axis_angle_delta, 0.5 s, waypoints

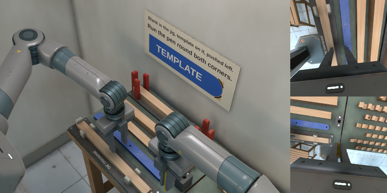R 480 -59 936, -2 1 -100, -1 -100 0, 12. L 495 203 855, 1 1 -100, 100 0 1, 44. Base. Camera 86 -416 1861, 46 52 -72, 75 -66 -1

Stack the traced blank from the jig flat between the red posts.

right position: 0.0 0.0 0.0; gripper: 0.0
left position: -3.6 -0.1 -2.9; rotation: -0.05 1.00 0.00 0.3
base: 0.0 0.0 0.0
